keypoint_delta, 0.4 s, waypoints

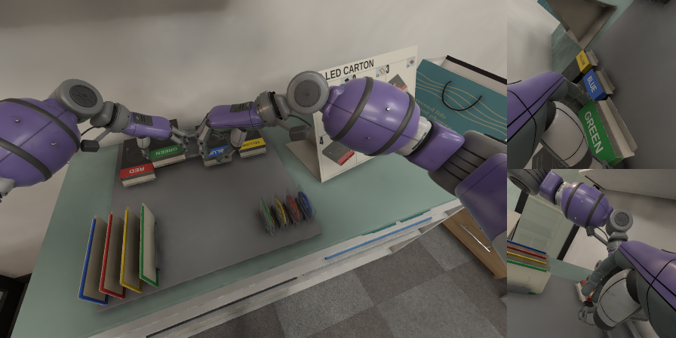R -86 310 308, -43 90 -8, -90 -42 10, 14, tips 15 32 124, 24 61 125, 6 61 126, -10 41 65. L -246 403 412, -5 98 21, -94 3 -34, 84, tips 15 2 125, 24 -97 126, 6 -97 125, -10 -43 56. Base. Head -19 49. Camera 488, 0 76 65, 100 0 0

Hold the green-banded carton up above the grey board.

R407519474521499463520502451i500500500m500500500r500500500 L409461472543511495507492499t500493500i500505501m500502500r500500500 B500500500
